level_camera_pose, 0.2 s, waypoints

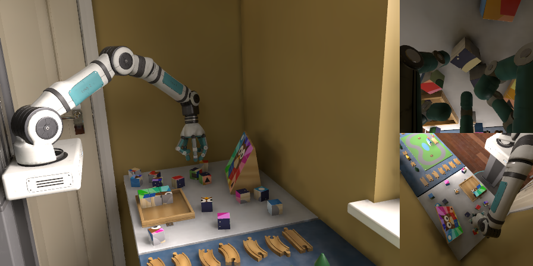R -53 536 1533, 3 97 -25, 65 -21 -73, 45, tips 0 -47 146, 26 -8 108, 13 18 147, -13 18 147, -25 -8 108. Base. Camera 631, -2 27 96, 100 6 0
R487634633503597475565479427045t500500500i500500500m500500500r500500500l500500500 B500500500

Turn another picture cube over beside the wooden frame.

R487632632499599483540485409045t500499500r500499499
